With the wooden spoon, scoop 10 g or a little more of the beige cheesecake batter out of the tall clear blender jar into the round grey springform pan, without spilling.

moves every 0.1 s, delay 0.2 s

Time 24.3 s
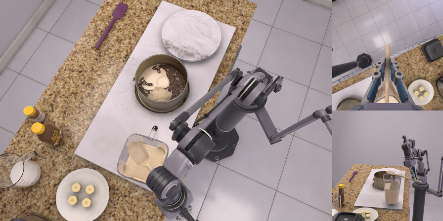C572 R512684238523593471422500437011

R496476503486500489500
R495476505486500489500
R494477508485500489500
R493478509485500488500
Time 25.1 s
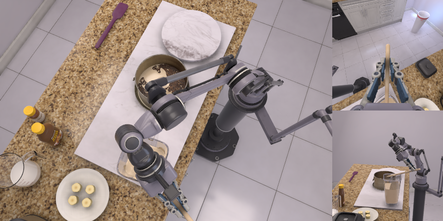C572 R509666243549564440422500437011

R488499516486500488500
R487506517486500489500
R487513517488499491500
R488518516492499494500
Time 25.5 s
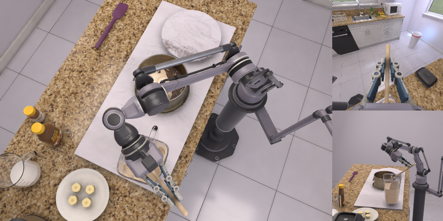C572 R504663249558539429422500437011

R489521515497500497500
R491522512
R498512502504500503500
R506500492509500507500
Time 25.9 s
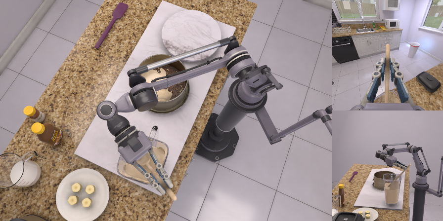C572 R498670256561524425422500437011

R512495484513500510500
R514495481514500511500
R515498480515500512500
R515502481515500512500
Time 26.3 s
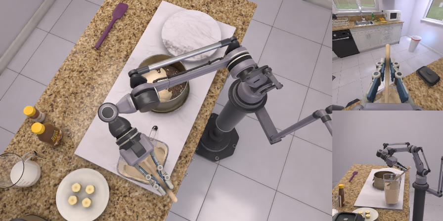C572 R500672254559537428422500437011

R514506482514500512500
R512510484514500512500
R511513486515500511500
R510514487515500511500
